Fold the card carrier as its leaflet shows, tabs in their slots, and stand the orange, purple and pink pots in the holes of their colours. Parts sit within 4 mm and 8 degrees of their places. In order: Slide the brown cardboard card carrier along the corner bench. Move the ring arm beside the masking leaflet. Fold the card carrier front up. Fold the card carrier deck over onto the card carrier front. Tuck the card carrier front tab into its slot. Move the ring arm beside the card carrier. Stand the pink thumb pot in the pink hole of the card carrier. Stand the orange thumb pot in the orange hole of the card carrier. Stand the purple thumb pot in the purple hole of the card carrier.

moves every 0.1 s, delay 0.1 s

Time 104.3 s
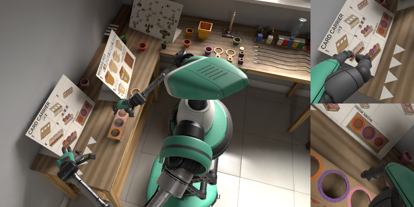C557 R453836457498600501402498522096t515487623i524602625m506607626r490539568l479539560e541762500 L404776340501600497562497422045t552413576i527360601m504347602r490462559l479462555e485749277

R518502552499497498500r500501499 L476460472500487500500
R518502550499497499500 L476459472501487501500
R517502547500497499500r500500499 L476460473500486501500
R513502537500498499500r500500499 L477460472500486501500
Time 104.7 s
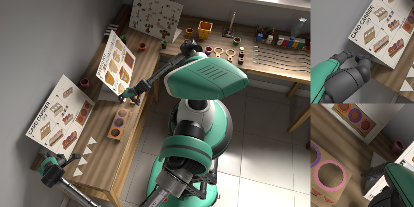C557 R459836475499600501402499518096t515488623i524602625m506607626r490540567l479539560e551750507 L396761330501600499575499434045t552413576i527360601m504347602r490462559l479462555e481744278

R508501524499498499500 L477460473500486500500
R504500512 L476460473500487500500
L476460473500487501500
L477461474500487501500
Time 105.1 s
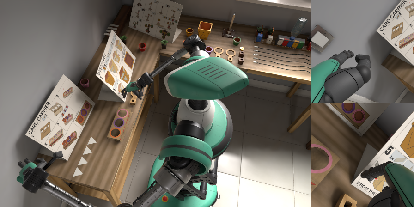C557 R461836482500600500401500516096t515488623i524602625m506607626r490540566l479539560e553746508 L386744318501600500586499450045t552413576i527360601m504347602r490462559l479462555e474737283

L479465476500488501500
L484473482499491501500
L489482488499494501500
L494491494
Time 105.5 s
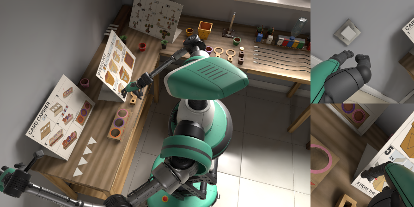C557 R461836482500600500401500516096t515488623i524602625m506607626r490540566l479539560e553746508 L379732309500600500593500463045t552413576i527360601m504347602r490462559l479462555e469730288

hold
L500499499500499500500
hold
R500500500
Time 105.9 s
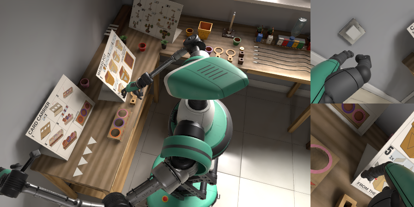C557 R461836482500600500401500516096t515488623i524603625m506607626r490540566l479539560e553746508 L379731309500600500593500463045t552413576i527360601m504347602r490462559l479462555e469729288

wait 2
R501499500
R502499500i500503499 L501500500
R502499500
hold
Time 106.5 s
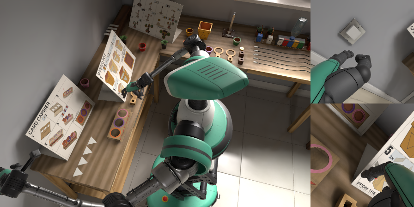C557 R461836482500600500401500516096t515488623i524604625m506607626r490540566l479539560e554746508 L379731309500600500593500463045t552413576i527360601m504347602r490462559l479462555e469729288

hold
R500508500t500505502i500499501m500499500
R500516499501501500500t500510502i500493501m500493500
R500521498t500514501i500488501m500488500
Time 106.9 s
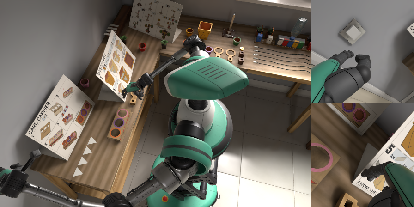C557 R461841482500600501401500517090t515496625i524599626m506602626r490540566l479539560e553748507 L379731309500600500593500463045t552413576i527360601m504347602r490462559l479462555e469729288

R500522499500501500500t500510500i500488500m500489500
R500520499500501500500t500509500i500490500m500488500
R501516498500501500500t500510500i500490500m500488500
R500509499t500512500i500489500m500488500
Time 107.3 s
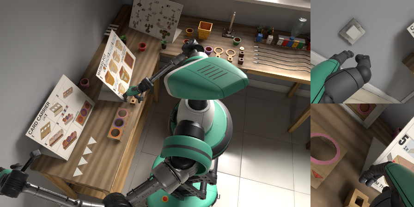C557 R462848481501600500402501518065t515507625i524586626m506588626r490540566l479539560e551754505 L379731309500600500593500463045t552413576i527360601m504347602r490462559l479462555e469729288

R500503500t500510500i500490500m500488500
Rt500509500i500489500m500488500
Rt500509500i500488500m500488500
Rt500510500i500489500m500488500
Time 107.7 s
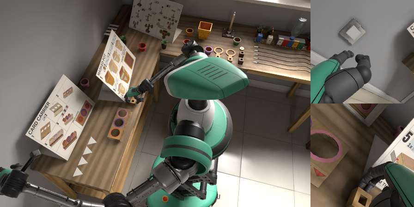C557 R462849481500600500402500518037t515520625i524572626m506573626r490540566l479539560e551754505 L379731309500600500593500463045t552413576i527360601m504347602r490462559l479462555e469729288

Rt500509500m500494500
Rt500501499i500498499m500499499
Rt501505498i500497498m500499498r500501498l500500499 Lt506504505i499504504m500502502
Ri499497499m500498499r500500497l500500498 Lt513528528i498514513m501513512r500500501
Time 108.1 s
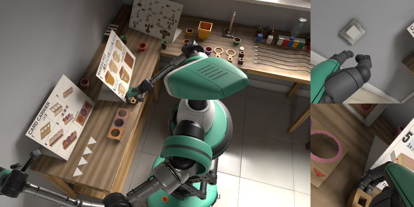C557 R462849481500600500402500518031t515522625i524568625m506569625r490540566l479539559e551754505 L379731309500600500593500463045t553414577i526361602m504348602r490462559l479462555e469729288

Rt500507499i499496500m500496500r500500497l500500497 Lt497564546i498522517m502526518r500500502l500500501
Rr500500497 Lt462584540i498528518m502535517r500499505l500499503
L500499499t455562521m501529512l500499504
Ri500496499m500497499r500501498l500501498 Lt469537502i499512506m500520505
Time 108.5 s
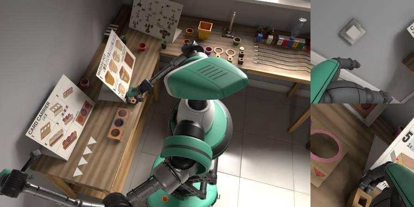C557 R462849481500600500402500518030t515522625i523567626m506568626r490540562l479539556e551754505 L379731309500600500593500463092t531494627i524390622m506384623r490461563l479462557e469729288

Lt486518496r500500502
Lt493510497r500499501l500500501
Rt501510498i499495499m500496498 Lr500499501
Rt502518496i499491498m500493497r500500499 Lr500499501
